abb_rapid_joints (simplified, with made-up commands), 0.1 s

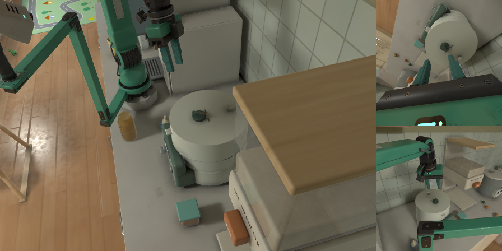R joints 44 -8 95 76 147, 279 -267 395, 21 -20 -96, 21 96 -16, 42. Camera 521 -970 909, -21 66 -72, 97 23 -6
MoveAbsJ [43.8,-7.6,94.9,75.8,147.4], v10, fine, tool0;
g_MoveTo 41.7;

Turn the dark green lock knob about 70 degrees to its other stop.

MoveAbsJ [41.3,2.8,90.9,77.0,146.9], v500, fine, tool0;
g_MoveTo 35.8;
